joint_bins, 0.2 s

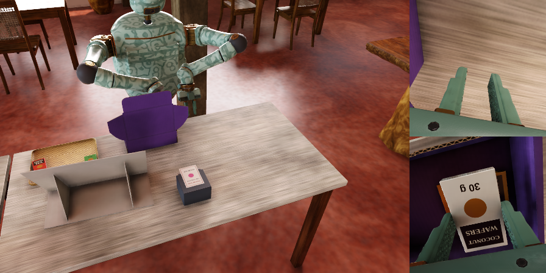R joints 106 21 -114 114 109 -80 116, 396 -62 87, 0 1 -100, 2 100 1, 57. L joints 111 29 -123 136 80 -84 138, 391 118 100, 36 -1 -93, 1 100 0, 28. Torso joints 286. Base. Camera 1643 -299 1020, -72 28 -63, 36 93 1

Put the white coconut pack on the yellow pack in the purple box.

112 124 122 118 110 135 126 120 128 128 128 128 128 128 128 65 128 128 128 128
